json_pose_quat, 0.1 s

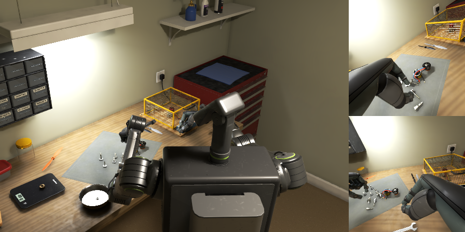R 823 61 1024, -35 60 -72, 87 50 0, 0, tips 17 45 147, 22 59 149, 8 52 81, -12 49 72, -25 48 65. L 720 309 989, 9 -12 -99, -84 -54 -1, 11, tips 18 -35 147, 18 -75 149, 8 -52 88, -12 -48 78, -26 -47 70. Camera -845 220 2075, 86 -7 -50, -6 -100 4
{"right": {"position": [0.823, 0.061, 1.024], "rotation": [0.325, -0.464, -0.803, -0.188], "gripper": 0.000, "thumb": [0.017, 0.045, 0.147], "index": [0.022, 0.059, 0.149], "middle": [0.008, 0.052, 0.081], "ring": [-0.012, 0.049, 0.072], "little": [-0.025, 0.048, 0.065]}, "left": {"position": [0.720, 0.309, 0.989], "rotation": [0.030, 0.875, -0.479, 0.069], "gripper": 0.011, "thumb": [0.018, -0.035, 0.147], "index": [0.018, -0.075, 0.149], "middle": [0.008, -0.052, 0.088], "ring": [-0.012, -0.048, 0.078], "little": [-0.026, -0.047, 0.070]}}

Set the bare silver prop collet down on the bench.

{"right": {"thumb": [0.017, 0.048, 0.145], "index": [0.021, 0.062, 0.149], "middle": [0.008, 0.052, 0.082], "ring": [-0.012, 0.049, 0.073], "little": [-0.025, 0.047, 0.065]}, "left": {"position": [0.723, 0.314, 0.977], "rotation": [0.033, 0.812, -0.579, 0.062], "gripper": 0.008, "thumb": [0.018, -0.038, 0.146], "index": [0.018, -0.071, 0.148], "middle": [0.008, -0.052, 0.087], "ring": [-0.012, -0.048, 0.077], "little": [-0.025, -0.047, 0.069]}}
